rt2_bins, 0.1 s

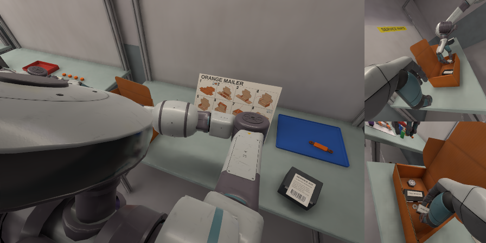R 556 284 67, 0 0 -100, 80 60 0, 21, tips 21 35 153, 30 75 155, 6 78 154. L 584 622 165, 18 -38 -91, -39 82 -42, 44, tips 21 -25 153, 30 -90 154, 6 -90 154. Base. Camera 66 -197 772, 64 29 -71, 38 -92 -3

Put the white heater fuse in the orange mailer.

0 128 129 120 128 128 128 241 128 128 128 128 128 128 128 128 128 128 128 128 128 128 128 160 128 128 128 128 128 128 128 128 128 128 128 128
